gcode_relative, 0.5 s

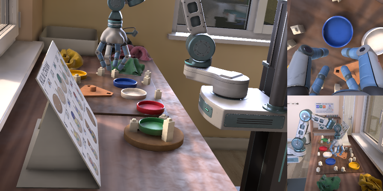R 528 -165 101, 0 1 -100, 39 92 0, 51, tips 0 -35 158, 35 0 157, 0 35 158, -35 0 158. Camera 650 1476 509, -15 -94 -31, -99 13 9

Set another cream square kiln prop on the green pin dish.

G91 G1 X26.1 Y-112.3 Z-9.0 A-0.1 B0.1 C-9.0 S51.0
